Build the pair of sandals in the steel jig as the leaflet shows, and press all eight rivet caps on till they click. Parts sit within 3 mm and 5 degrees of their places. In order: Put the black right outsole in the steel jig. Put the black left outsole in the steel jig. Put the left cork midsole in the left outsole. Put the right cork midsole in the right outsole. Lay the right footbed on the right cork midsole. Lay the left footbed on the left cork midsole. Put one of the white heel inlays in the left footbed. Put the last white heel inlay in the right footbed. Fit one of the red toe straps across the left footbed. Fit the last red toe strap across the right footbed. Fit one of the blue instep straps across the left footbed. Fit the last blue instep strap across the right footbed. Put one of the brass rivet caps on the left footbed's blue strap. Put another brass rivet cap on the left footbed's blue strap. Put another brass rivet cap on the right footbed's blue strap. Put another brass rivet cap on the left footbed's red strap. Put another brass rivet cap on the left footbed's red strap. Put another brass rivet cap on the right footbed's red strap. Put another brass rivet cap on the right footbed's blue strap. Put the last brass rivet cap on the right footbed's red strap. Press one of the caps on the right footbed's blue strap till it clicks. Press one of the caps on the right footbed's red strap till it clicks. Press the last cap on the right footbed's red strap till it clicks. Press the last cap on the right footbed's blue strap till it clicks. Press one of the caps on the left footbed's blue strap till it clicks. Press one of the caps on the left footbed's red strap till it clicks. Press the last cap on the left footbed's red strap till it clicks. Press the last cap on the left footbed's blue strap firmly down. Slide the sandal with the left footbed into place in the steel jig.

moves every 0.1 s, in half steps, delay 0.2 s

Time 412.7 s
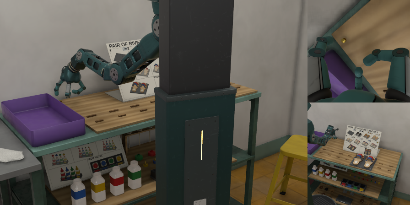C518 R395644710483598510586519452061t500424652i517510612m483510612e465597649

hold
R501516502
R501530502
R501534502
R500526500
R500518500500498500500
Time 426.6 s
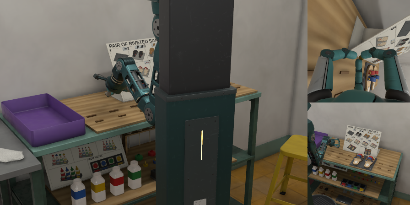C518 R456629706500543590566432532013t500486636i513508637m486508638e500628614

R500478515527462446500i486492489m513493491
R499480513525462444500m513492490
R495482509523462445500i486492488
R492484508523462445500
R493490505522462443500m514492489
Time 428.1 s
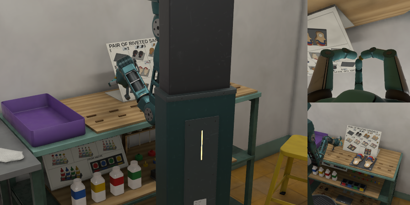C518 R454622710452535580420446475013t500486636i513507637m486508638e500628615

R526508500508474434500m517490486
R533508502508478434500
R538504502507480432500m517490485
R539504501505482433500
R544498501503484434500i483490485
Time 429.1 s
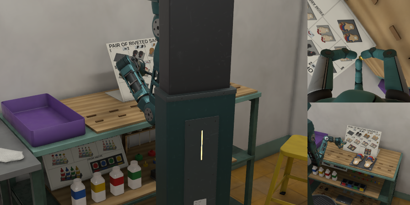C518 R474624710491570570434549443013t500486636i513508637m486508637e500628615

R518492501500498478500i482490484
hold
Rm519489482
R500500500m520489482
hold
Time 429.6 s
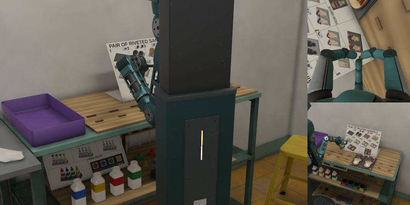C518 R480622710505571570449562441013t500486636i513508637m486508637e500628615

Ri482489483
R503500501500502500500m520488481
R517502510497504499500i481489483
R538504523493508499500
R561506538487514499500
R578508548484520498500i481489482m521488480
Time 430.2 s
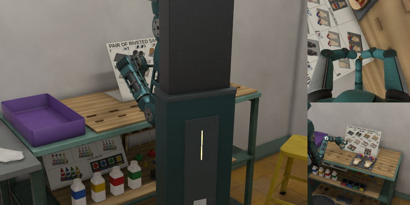C518 R482622712507572569448562441013t500486636i513508637m486508637e500628617

R589508552481522497500
R592508555483524496500
R592508555482524494500i480489482m522488480
R589508554484524493500m522487479
R589508554484524493500i480488481
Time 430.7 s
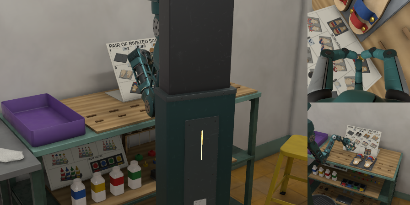C518 R504625724520581555438554443013t500486636i513508637m486508637e500623632

R589510554486524493500
R590510556486524493500
R589510554488524492500m523487478
R583514550489522489500i479488480
R573522546492520490500
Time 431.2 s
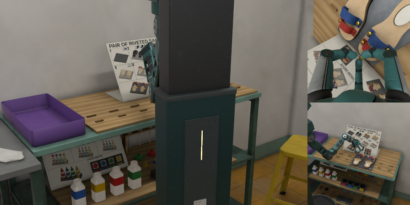C518 R528628738535586537429550450013t500486636i513508637m487508637e505613650

R552526533493514494500
R530526520496508495500m523487477
R512516508
Ri479488479m524486477
R497500499502500499500
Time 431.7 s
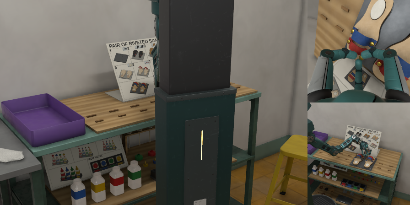C518 R543634746544586526426551456013t500486636i513508637m487508637e508606659

Ri478487479
hold
Ri477487478m523487477
Rt500489506
Rt500488507i484491487m514492488
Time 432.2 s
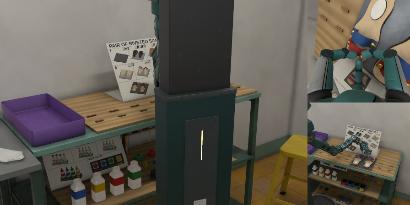C518 R543634746544586526426552456013t500486636i514508638m488507636e508606659

Rt500487507
Rt500487506m513493490
Rt500486505m512493491
Rt500486505i483490486m510494493
Rt500485503i489493491m505497497
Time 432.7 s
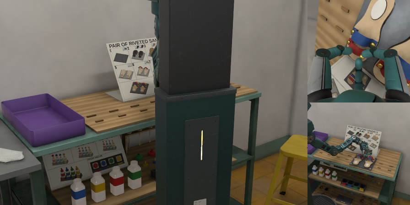C518 R543634746544586526426552456024t500468646i515509639m490505634e508606659

Rt500485503i489493491m504497498
hold
hold
Rt500481501
Rt500483500
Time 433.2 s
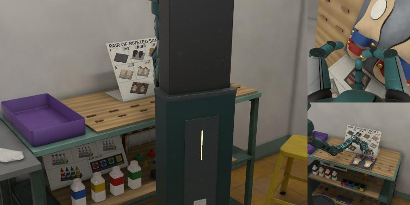C518 R543634746544586526426552456039t500446651i515509639m490506635e508606659

hold
hold
hold
Rt500498500
hold
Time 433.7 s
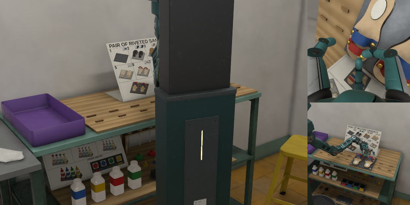C518 R543634746544586526426552456050t500429652i515509639m490506635e508606659

hold
R495512504
R492524506
R493532505
R497530503
R500522500
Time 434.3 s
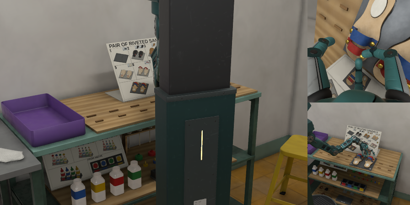C518 R541637747545586526426552456051t500427652i515509639m490506635e507606659

R500514500
hold
hold
hold
hold
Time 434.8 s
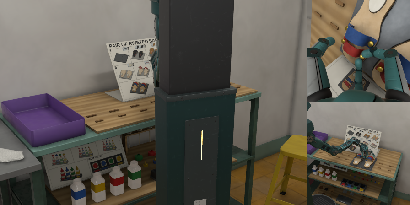C518 R541640747545585527427552456051t500427652i515509638m490506634e507606659

hold
hold
R500500500
R500494500
R500492500
hold
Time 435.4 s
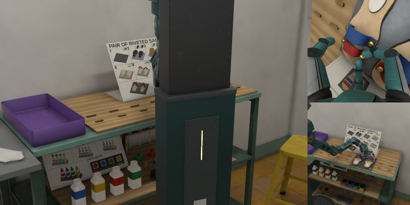C518 R541640747544586526426552456052t500427652i515509638m490506635e507606659

R501496497
R501500497
R501504497
hold
R502506499
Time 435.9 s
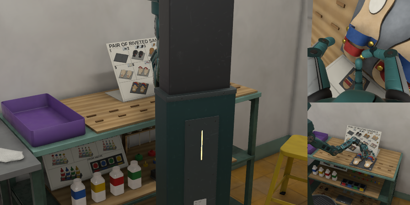C518 R541640747544586526426552456052t500427652i515509638m490506635e507606659

R500508500
R500508500
R500506500
hold
hold
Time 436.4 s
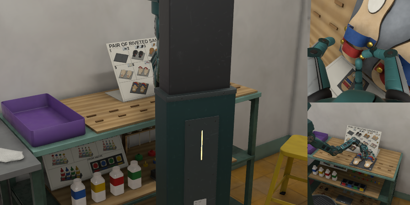C518 R542641747545586526426552456052t500427652i515509638m490506635e507606658

hold
hold
Rt500501500i493496495m503498498
hold
hold
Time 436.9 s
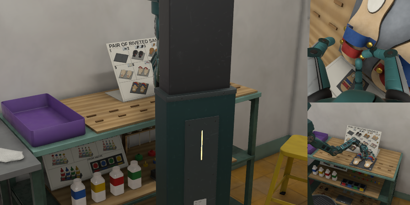C518 R542642747544586526426552456052t500427652i515509638m490506635e507607658

hold
hold
Ri496498497m502499499
hold
hold
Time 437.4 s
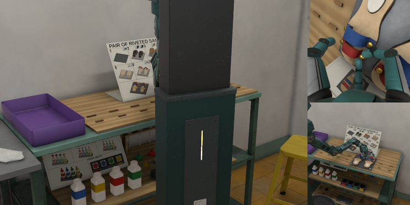C518 R542642747544586526426552456051t500428652i515509638m489506635e507607658

Ri501501500m499501500
hold
Ri502501501m498501501
Ri502501501
Ri502501501m498501501
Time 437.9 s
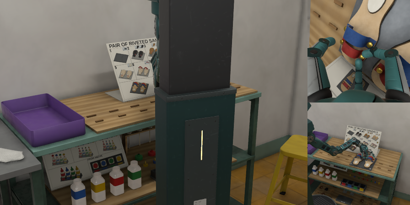C518 R542641747544586526426552456053t500428652i516509638m488507635e507607658

Ri502501501m498501501
Ri502501501m498501501
Rt500499500i502501501m498501501
Ri502501501m498501501
Ri502501501m498501501
Rt500500501i502501501m498501501
Ri502501501m498501501
R500498500t500496500i515508505m486508506
R500482500t500496500m486508506
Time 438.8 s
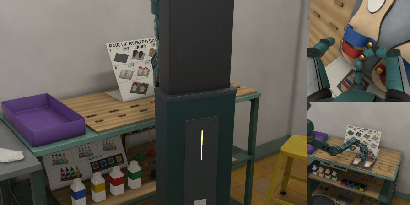C518 R542641747544586526426552456060t500427652i520512640m484509638e507607658

R500466500i515509505m486508506
R500460500i515509503m485509504
R500462500i516509502m484509503
R500476500t500499500i516509501m484509502
R500490500t500497500i516509500m484509501
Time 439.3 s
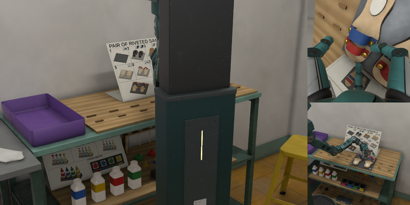C518 R542635747544586526426552456094t500423653i540523647m463521646e507606659

Ri516509498m484509499
Ri516509497m484509498
Ri513507497m487507498
Rt500517506i501500504m498501503
Rt500549510i478487513m518489513
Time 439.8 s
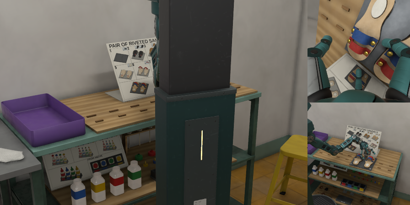C518 R542633747544586526426552456134t500420653i565537646m439535646e507606659

Rt500575502i459476516m534480515
Rt500586482i453473510m544474510
Rt500567472i470483504m533481504
Rt500536479m519489500
Rt500506496m504497500
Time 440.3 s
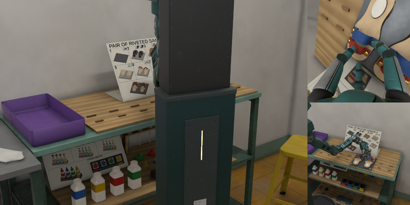C518 R541633746545586526426551456039t500511651i533519663m471517662e507606659

Rt500495504i492495496m503498497
Rt500488508i490495484m506497485
Rt500479511i493496465m506497466
Rt500479509i502501461m497502458
Rt500479509i507504471m493504468
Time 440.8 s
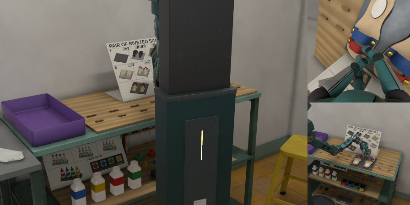C518 R541633747544586526426552456015t500523644i510506651m489507652e507606659

Rt500482509i502501480m498501483
Rt500493502i504502495m497502497
Rt500497500i502501496m499501497
R497498499
R481496491496494502500
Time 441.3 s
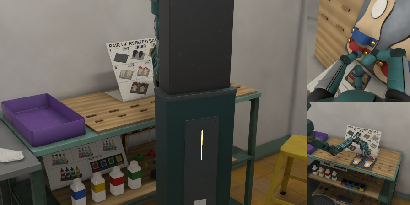C518 R542633747544586526426552456010t500502652i516509615m483510616e507606659

R460494482493488505500
R436492470490484506500
R419490462488480507500
R413488458489476509500
R416488459489476509500
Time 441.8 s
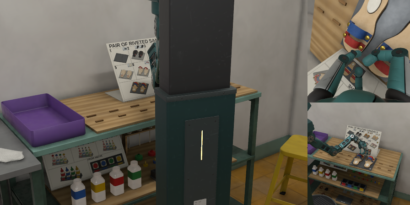C518 R532631742539588526429547447009t500500652i517510612m483510613e504609655

R430490466490480506500
R446492475492486506500
R471496486
R490500496499498503500
hold
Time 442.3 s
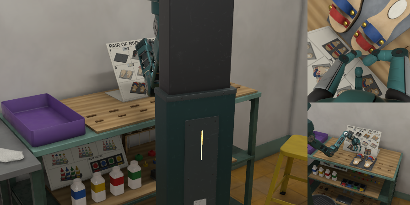C518 R513629734530592524437538432009t500500652i517510612m483510613e499612650

hold
R503498501
B500500495
B500500485
B500500471
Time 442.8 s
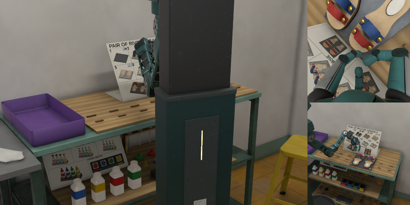C518 R513629733529593524437537432009t500500652i517510612m483510613e499612650

R504500500 B500500459
B500500448
B500500440
B500500433
R502500499 B500500426
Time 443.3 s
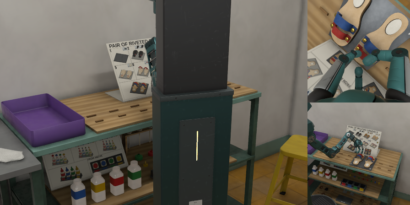C518 R534629733532593520429537441009t500500652i517510612m483510613e510612653

B500500421
B500500419
B500500418
B500500419
B500500421
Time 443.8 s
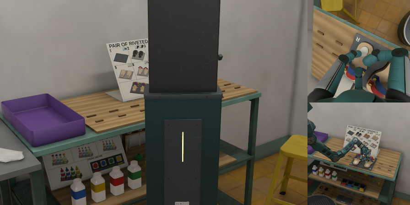C518 R575629723536593511415537463009t500500652i517510612m483510613e531612652

B500500426
B500500433
B500500441
R498500501 B500500451
B500500461
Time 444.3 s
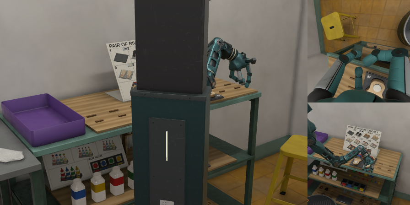C518 R610629703537593501408537486009t500500652i517510612m483510613e549612646

B500500473
R498500501 B500500485
R497500503
hold
hold
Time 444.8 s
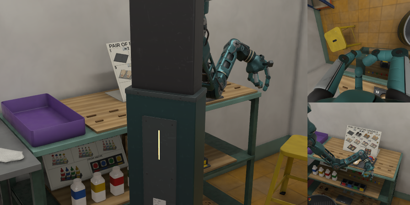C518 R623629692537593497407537496009t500500652i517510612m483510613e554612643

hold
hold
R485500515497494503500
R467500531496486506500
R446502548493478509500
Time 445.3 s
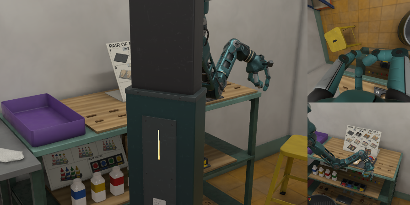C518 R622629693537593497407537495009t500500652i517510612m483510613e554612644

R434502560492474512500
R427502569491470515500
R425502570492470516500
R425504570493468516500
R425502570495468515500
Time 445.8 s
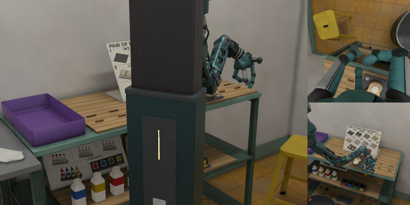C518 R605630709527596497408525471009t500500652i517510612m483510613e549608651

R425502570495468515500
R424502568495468515500
R425502570497468514500
R423502571498466516500
R423502571498466516500
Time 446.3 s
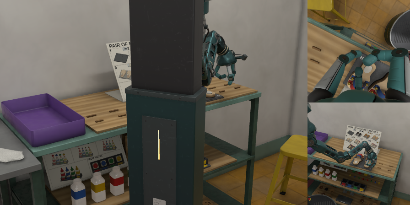C518 R585631727515599498418512444009t500500652i517510612m483510613e544602660

R426502567499468513500
R430502566501470513500
R436502559501472513500
R450502547502478510500
R465500532503486507500
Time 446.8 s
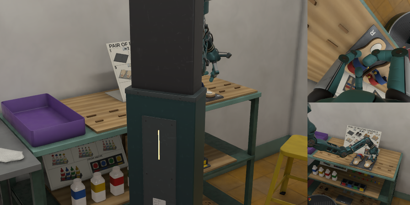C518 R565631745503600499436501423009t500500652i517510612m483510613e540591669

R485500515
R495500504501498502500
hold
hold
hold
hold
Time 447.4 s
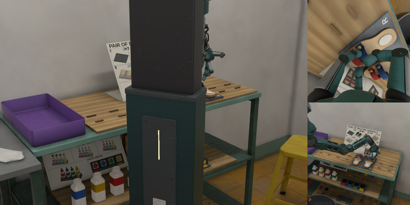C518 R561632749500600500441500419009t500500652i517510612m483510613e539588671

R503500501
hold
R502498499
hold
hold
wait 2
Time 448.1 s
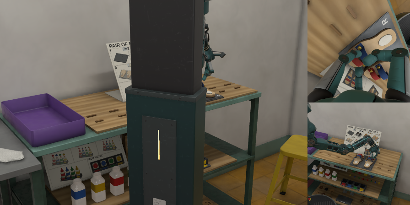C518 R561631749500600500441500419009t500500652i517510612m483510613e539588671

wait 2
R499518498
R498534496
R500538496
R500530500
R500522500
R499518498
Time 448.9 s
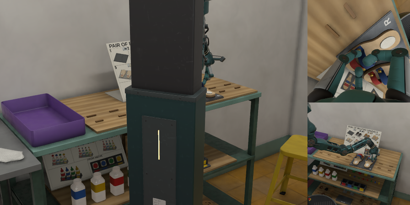C518 R561637749500600500441500419010t500501652i517510612m483510613e539590670

Rt500497502
hold
Rt500495503
Rt500494504
R497510497
R497496497t500493505
R496480502498496501500
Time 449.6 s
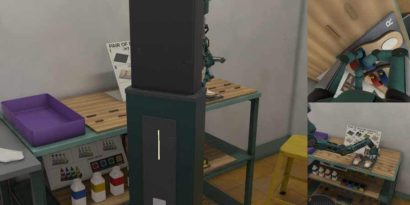C518 R561638749500600501441501419011t500503651i517510612m483510613e539590670

R488474518500488500500t500494503
R477476533500478500500t500499500
R472498537500476500500t500503498
R477516533500480500500
R486528519500488500500t500503498
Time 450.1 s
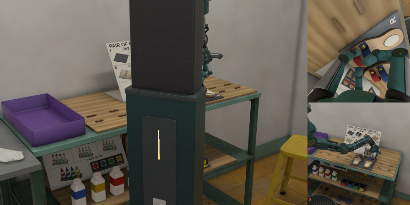C518 R557634754500600500452500412011t500497654i517510612m483510613e538584674

R496526506
R500520500
R499518498
Rt500497502
R498516496t500496503
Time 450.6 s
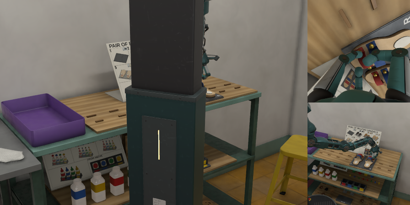C518 R556638757501600501457501410011t500503651i517510612m483510613e538581675

hold
Rt500495504
Rt500494504
R500512496t500493504
R498498496
R496478495500500500500t500493504
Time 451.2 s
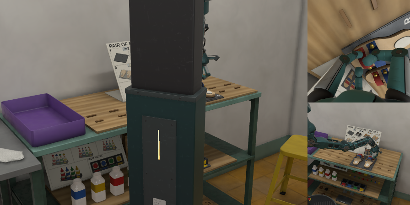C518 R555638757501600501457501410011t500503651i517510612m483510613e538581675

R484460487506496500500t500494503
R469452476512490497500t500501500
R450468462517484493500t500503498
R437488452520480492500t500504498
R441520455518482492500
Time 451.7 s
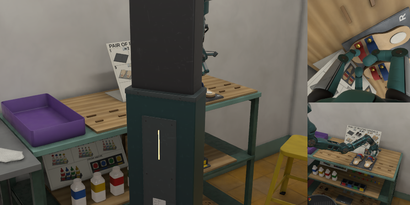C518 R551630754502600507461507408011t500497654i517510612m483510613e534593669

R454542467515486494500
R475548482509492496500
R490540491
R499526498
R499520498
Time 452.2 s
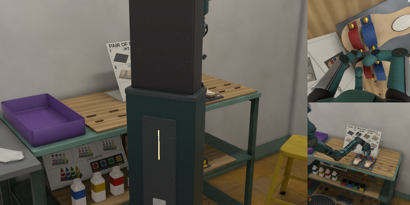C518 R540637746506598520473521406009t500500653i517510612m483510613e529609656

R499520498
Rt500498501
hold
hold
R500498496t500497502
R503480492498500501500
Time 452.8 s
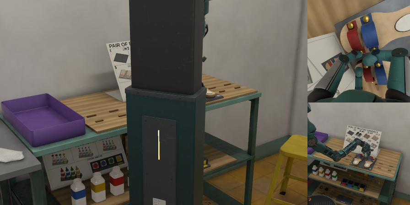C518 R540638746506597522473523406010t500502651i517510612m483510613e529609655

R513474479512500497500t500498501
R522480463523500493500t500501500
R525500455527500491500
R523516460523500493500
R514528477514500497500
